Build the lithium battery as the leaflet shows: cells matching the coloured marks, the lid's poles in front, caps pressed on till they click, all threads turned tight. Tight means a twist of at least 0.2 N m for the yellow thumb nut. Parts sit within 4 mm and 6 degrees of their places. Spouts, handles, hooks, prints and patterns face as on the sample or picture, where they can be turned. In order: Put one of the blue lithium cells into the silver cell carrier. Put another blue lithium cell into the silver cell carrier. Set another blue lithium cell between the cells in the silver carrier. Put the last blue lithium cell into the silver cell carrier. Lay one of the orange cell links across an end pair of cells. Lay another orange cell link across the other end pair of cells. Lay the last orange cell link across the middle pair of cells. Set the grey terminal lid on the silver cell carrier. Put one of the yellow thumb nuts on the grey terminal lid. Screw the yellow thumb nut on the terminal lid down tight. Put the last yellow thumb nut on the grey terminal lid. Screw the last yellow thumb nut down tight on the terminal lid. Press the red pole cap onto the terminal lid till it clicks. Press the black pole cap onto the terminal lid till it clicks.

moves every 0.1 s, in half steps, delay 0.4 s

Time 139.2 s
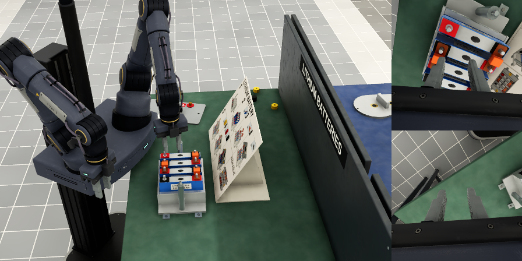C537 R420748506500600500544500590033e363654548 L472766580500600500589500546036e457656637

L549510566500426500500
L541510566500428500500
L531510569501426498500
L524510568501426498500
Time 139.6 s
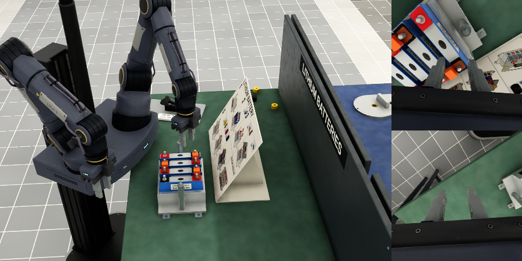C537 R420748506500600500544500590033e363654548 L485769593500600500551500586036e458655642

L515510571500426500500
L506510573500428500500e485494521
L496510575501426498500
L487510576501426498500
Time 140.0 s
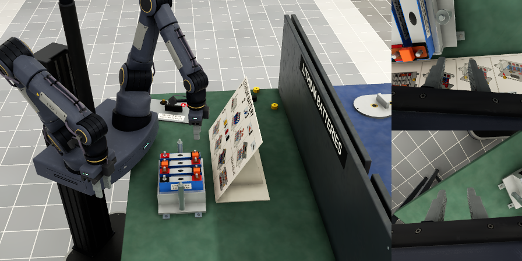C537 R420748506500600500544500590033e363654548 L492771607500600500498500600036e457655647

L480512578500426500500
L474512580500426500500
L468512580500428500500
L466512579501428498500
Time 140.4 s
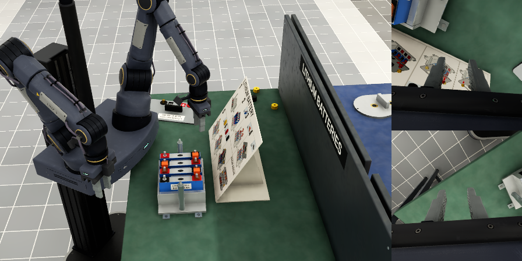C537 R420748506500600500544500590033e363655548 L492773623500600500447500584036e454653652

L468512580501428498500
L468510580500426500500
L470510575500432500500
L472512566502440501500e481534623
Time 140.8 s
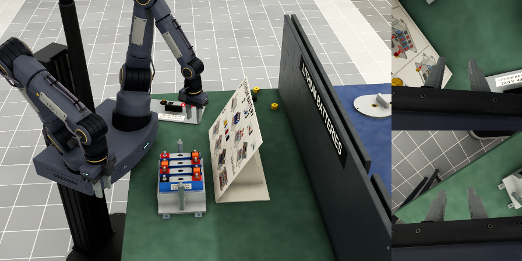C537 R420748506500600500544500590033e363655548 L486776640500600500410500544036e449653662

L472512566502440501500e470542621
L473508574503434500500e448540598
L469510579503428500500e434526559
L468510580503426500500e431512525
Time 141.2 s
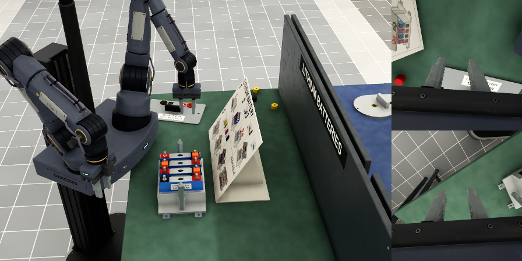C537 R420748506500600500544500590033e363655548 L479779655499600499400499496036e444657684

L468510580503426500500e440496493
L468512580503426500500e460480463
L469512576503430500500e486472449
L473510572500434500500e509472450
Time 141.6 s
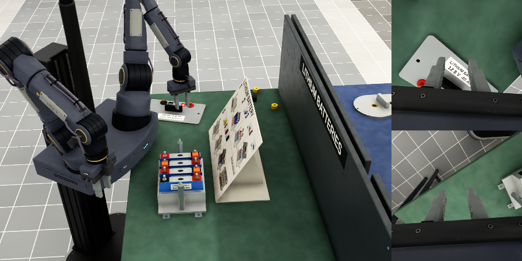C537 R420748506500600500544500590033e363655548 L473782671499600499415499447036e431663699

L476512561500444500500e530478459
L483518541502464501500e543488474
L490522523500478500500e553496485
L494522519500482500500e556498490
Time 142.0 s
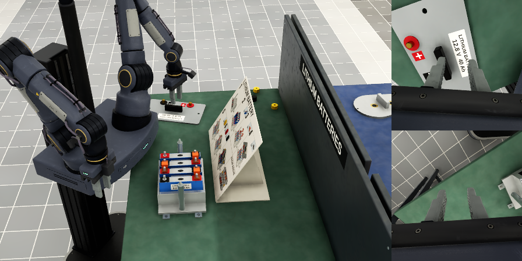C537 R420748506500600500544500590033e363654548 L467784688500600499454499411036e426659691

L496518517503488500500e544502501
L498520511503494500500e525510516
L497516503e513510519
L497508500
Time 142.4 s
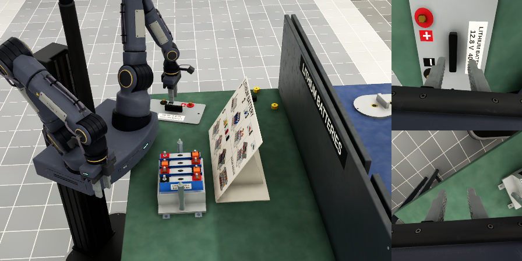C537 R420748506500600500544500590033e363655548 L464788694500600499475499403036e436657687

hold
hold
hold
hold
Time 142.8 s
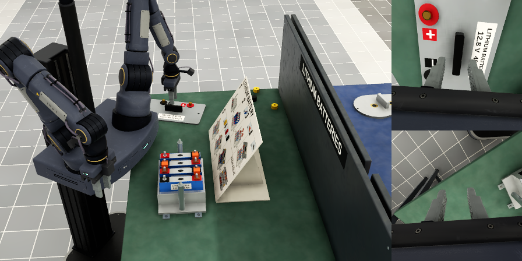C537 R420748506500600500544500590033e363654548 L464792696500600500477500403036e440659690

L498500499
L500500497
L500500497
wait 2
L497506500
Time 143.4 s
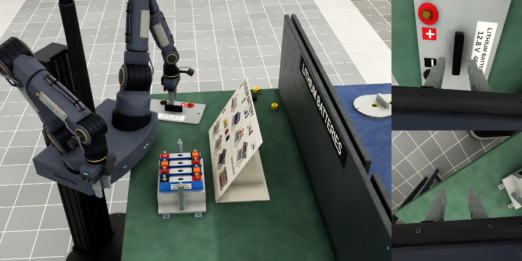C537 R420748506500600500544500590033e363654548 L464792695500600500477500403036e440659690

L497516500
L500524500
L500526500e521520531
L500524500e537514516
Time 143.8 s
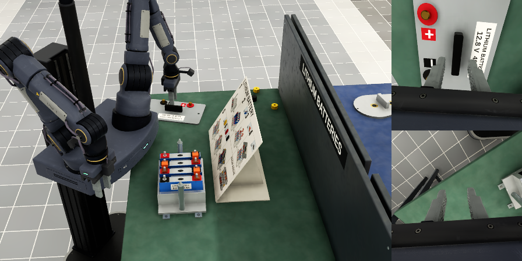C537 R420748506500600500544500590033e363654548 L463792695500600500477500403036e440659691

L500518500e534510506
L499508502e519504503
Le506502500
hold
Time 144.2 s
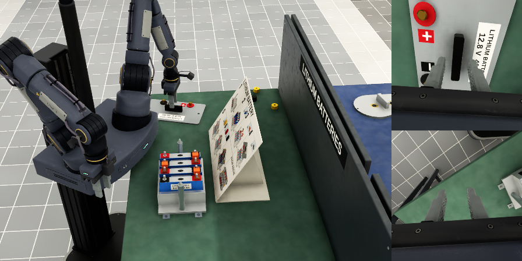C537 R420748506500600500544500590033e363654548 L463798695500600500477500403036e444663698

hold
hold
R500504500 L498504499
R498514499e500516500 L500516500e500516500
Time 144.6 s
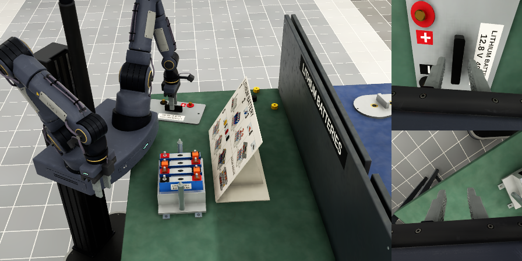C537 R420748506500600500544500590033e363654548 L463799696500600500477500403036e446664698

R498526499e499528502 L500526500e498526499
R499524502e499530502 L498526499500500500500e497526497
R500510500e499514502 L498512499e498512499
hold
hold
